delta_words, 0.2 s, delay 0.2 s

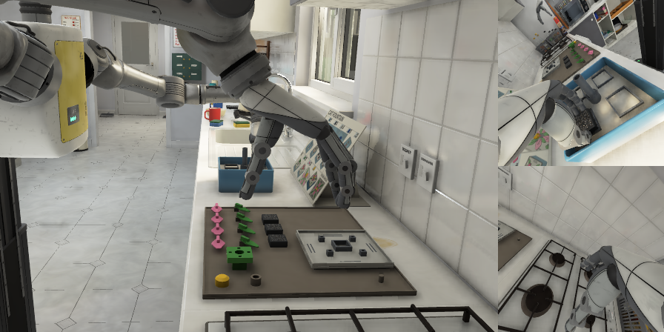R 64 177 553, 0 100 0, 100 0 -9, 104, tips 9 -10 133, 25 112 135, 6 113 135, -11 113 131. L 38 401 1598, 1 100 -1, -9 1 100, 39, tips 14 -23 134, 26 -78 135, 7 -78 135, -11 -47 60. Base. Camera 479, 1 25 97, 100 -3 0

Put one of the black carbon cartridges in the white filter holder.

R right 0 tipaway 0m500500500 L right 0 open 3t500501500i500498500m500499500r500501500 B500500500
